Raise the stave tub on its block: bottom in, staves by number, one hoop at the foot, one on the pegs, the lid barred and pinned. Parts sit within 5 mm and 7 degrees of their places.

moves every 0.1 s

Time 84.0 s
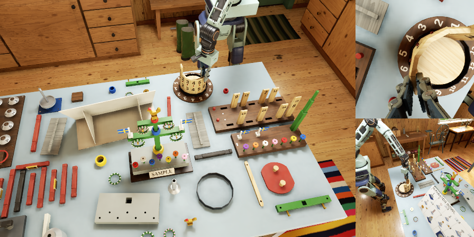C555 R536752496500600501424499565008e572616543

R501503500500500500509
hold
R500499500
hold
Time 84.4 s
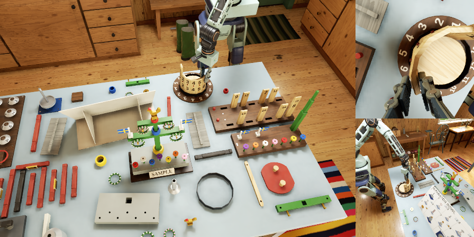C555 R536752496500600501424499565018e572617542

hold
hold
R500492500500500500508
R500483500
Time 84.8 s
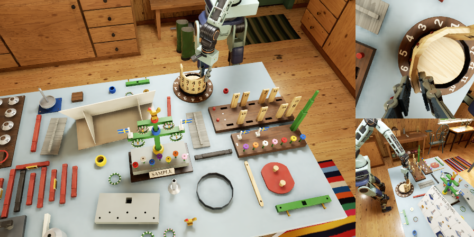C555 R536750496500600500424500565022e572616543

R501471500500499500500
R504464499500496500500
R514470496500487500500
R525484494501478500500
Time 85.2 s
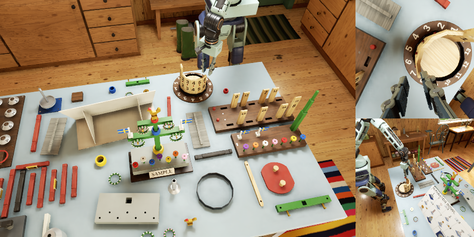C555 R541737495500600500416500554026e575608550

R532496491501472500500
R534501490500469500500
R535503490500469500500
R535503490500469500500
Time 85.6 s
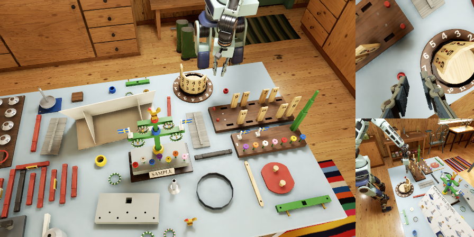C555 R556737491500600500401499511026e578607551

R535504490500469500500e511502498
R534503490500470500500
R535503490500469500500
R534503490500469500500
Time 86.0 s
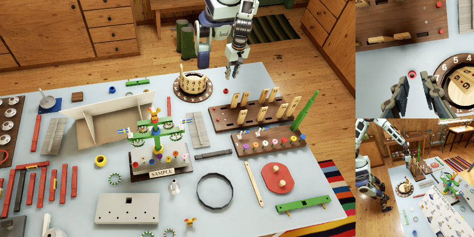C555 R571739487499600500407499464026e582608550

R535503490500469500500
R535503490500469500500
R535503491499469500500
R535503491499469500500
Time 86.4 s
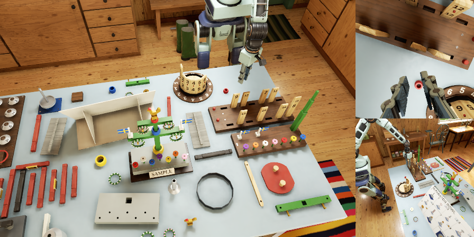C555 R586740483499600500434499425026e585610548

R535503490500469500500
R535503490500469500500
R534503490500469499500
R534502490500469499500
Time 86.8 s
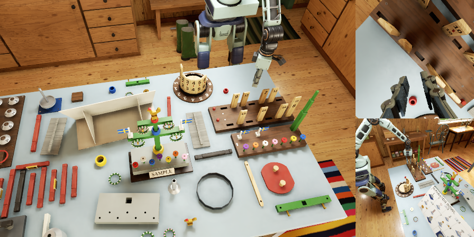C555 R601741479499600500476499403026e588614545

R534503490500470500500
R534503491500471500500
R528503493500476500500
R518502495500483499500
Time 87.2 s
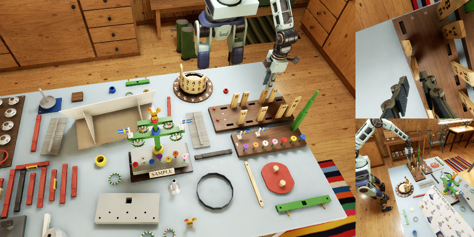C555 R614743475499600500515500401026e591619542

R509501497500492499500
hold
hold
hold
hold
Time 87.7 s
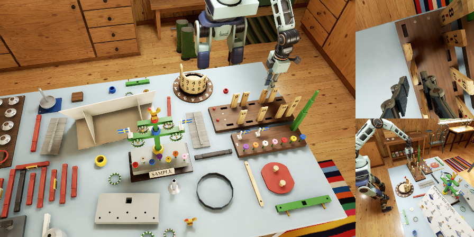C555 R616743475500600500520500402026e591620541

hold
R499506500
R499512501
R499518501
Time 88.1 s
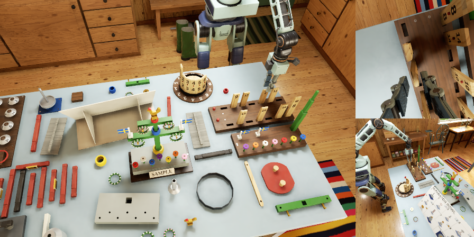C555 R615746475500600500519500402026e591622540

R499521500
R499519500
R500514500
R500507500
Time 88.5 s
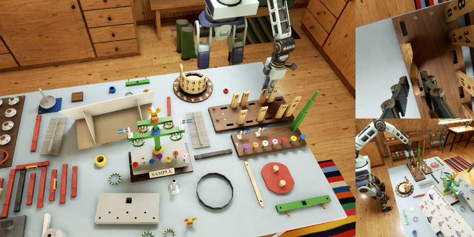C555 R615754475500600500519500402026e592626538

hold
hold
R500500500500500500474
R500500500
hold
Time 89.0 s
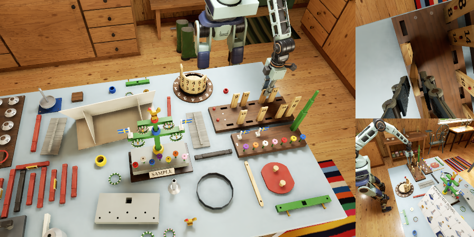C555 R615754475500600500519500402018e592626537

hold
hold
hold
hold
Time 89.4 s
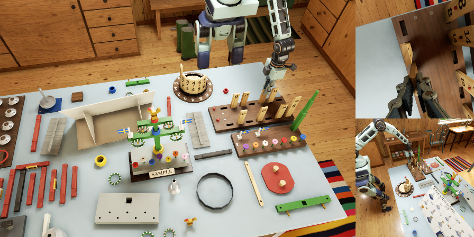C555 R615754475500600500519500402008e592626537

hold
R500492500
R500484501
R499475505500504500500
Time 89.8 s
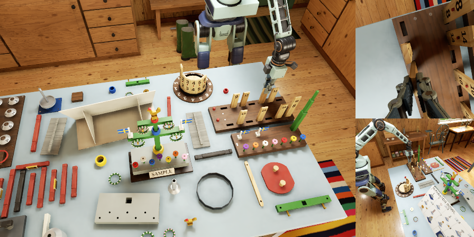C555 R615750475500600500519500402008e592624539

R497473512500509500500
R494480523500518500500
R490492532501527500500e506476522
R481498530501532500500
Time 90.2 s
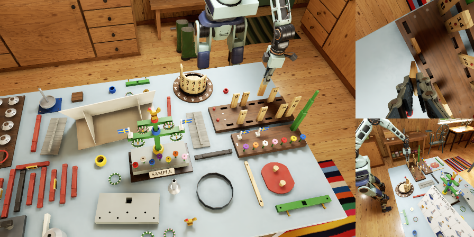C555 R612742484500600499493499400008e592613547

R471498523501533500500
R462498516501533500500
R459498510501533500500
R458498508500533500500
